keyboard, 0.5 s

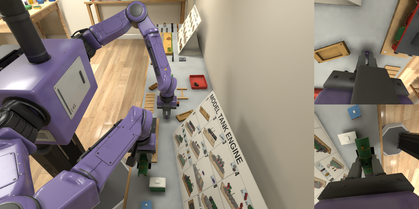R -67 590 335, 0 100 0, -100 0 6, 32. L 29 685 634, 0 100 0, -100 0 6, 12. Base. Camera 701, -2 69 73, 100 3 0

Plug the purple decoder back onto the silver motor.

R> x10 L> a3 r82 s6 x11
